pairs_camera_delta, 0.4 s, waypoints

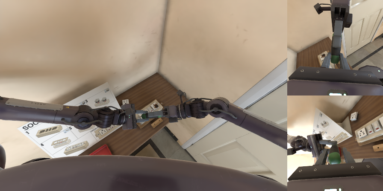R 46 97 608, -90 19 38, 42 23 88, 50. L 9 103 619, 80 7 60, 11 96 -26, 27. Base. Head 4 57. Camera 775, 0 -55 -84

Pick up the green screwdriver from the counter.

R: position x=+0 y=+0 z=+0 rotation rx=-0.1 ry=+0.0 rz=+0.0 grip=-40 | L: position x=+0 y=+0 z=+0 grip=-27 | base forward=+0 left=+0 turn_left=+0.0
